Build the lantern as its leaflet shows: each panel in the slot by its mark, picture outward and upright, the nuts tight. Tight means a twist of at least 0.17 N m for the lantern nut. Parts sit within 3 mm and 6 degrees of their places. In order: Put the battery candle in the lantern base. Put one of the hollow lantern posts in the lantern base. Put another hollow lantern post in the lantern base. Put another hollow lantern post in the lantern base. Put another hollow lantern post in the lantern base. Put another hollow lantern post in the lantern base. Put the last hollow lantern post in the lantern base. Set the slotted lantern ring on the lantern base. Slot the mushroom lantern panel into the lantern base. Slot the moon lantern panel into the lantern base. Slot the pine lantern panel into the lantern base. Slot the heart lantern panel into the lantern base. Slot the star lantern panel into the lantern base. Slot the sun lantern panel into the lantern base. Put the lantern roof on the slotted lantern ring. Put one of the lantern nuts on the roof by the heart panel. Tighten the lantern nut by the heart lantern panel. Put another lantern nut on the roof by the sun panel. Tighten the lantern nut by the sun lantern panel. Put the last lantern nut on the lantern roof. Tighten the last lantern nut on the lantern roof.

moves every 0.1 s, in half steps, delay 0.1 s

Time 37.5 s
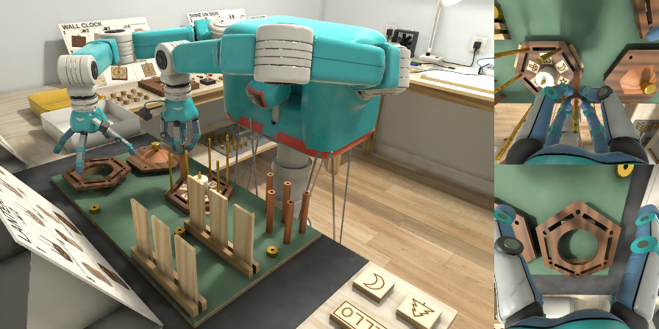C528 R408611459500600500400500502126t500406609i594500610m500594610r406500610e409560531 L464602456500600500400500502014t500514623i514500624m500486623r487500624e517536409

L501498502i505500500r495500500
Lm500497500
hold
hold
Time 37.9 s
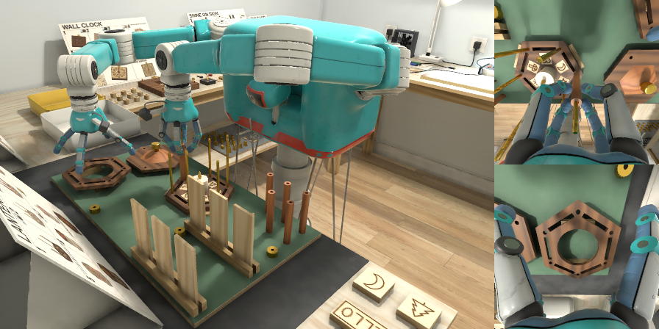C528 R408611459500600500400500502126t500406609i594500610m500594610r406500610e409560531 L464603456500600500400500502023t500518623i519500624m500482623r482500624e517536409

L501492502
L501466502
L503434500
L511404495
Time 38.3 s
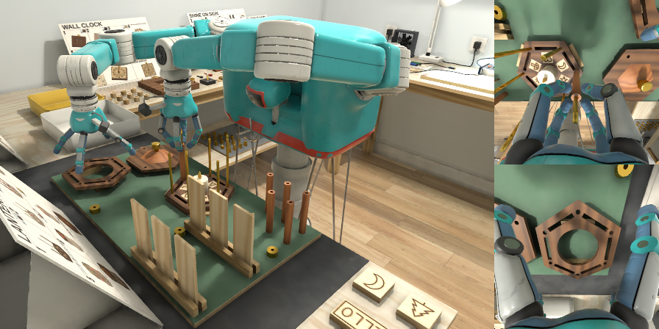C528 R408611459500600500400500502126t500406609i594500610m500594610r406500610e409560531 L464596456500600500400500502023t500518623i519500624m500481623r482500624e518533409

L528394487
L564428469502498499500
L598476452502496499500
L614508443500494500500
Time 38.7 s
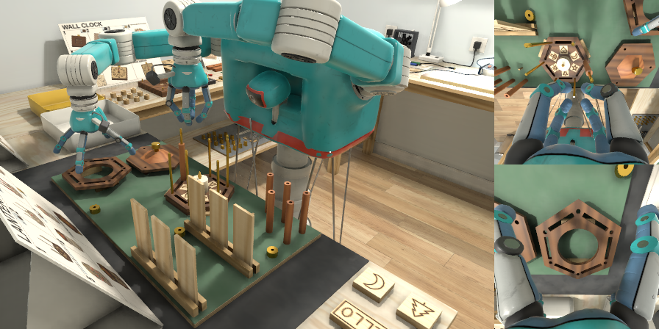C528 R408611459500600500400500502126t500406609i594500610m500594610r406500610e409560531 L476582450500600500400500500023t500518623i519500624m500481623r482500624e530524400

L616518442500494500500e601498431
L616520442500494497500e608502438
L617522444500496497500e614508446
L614526443500496500500e621514453
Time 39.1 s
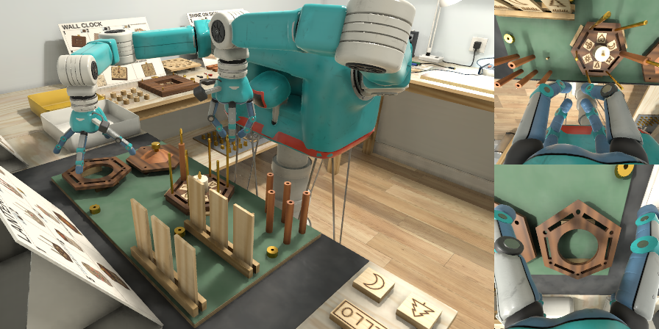C528 R408611459500600500400500501126t500406609i594500610m500594610r406500610e409560531 L501586437500600500400500496023t500518623i519500624m500481623r482500624e553525386

L606530449500496500500e616516466
L567546470
L525558490
L502540499
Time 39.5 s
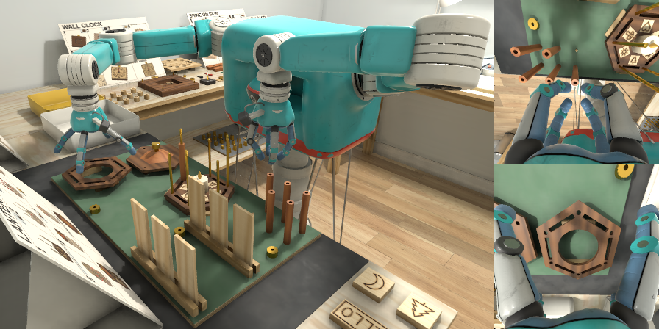C528 R409611459500600500400500502126t500406609i594500610m500594610r406500610e409560531 L516596429499600500400499494023t500518623i519500624m500481623r482500624e569530381

L501512502
hold
L501496502
hold
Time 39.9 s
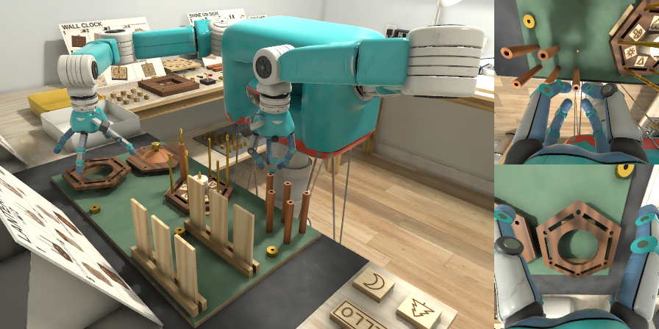C528 R409611459500600500400500502126t500406609i594500610m500594610r406500610e409560531 L516598430500600500400500494023t500518623i519500624m500481623r482500624e568531381

hold
hold
L500496500
hold
hold
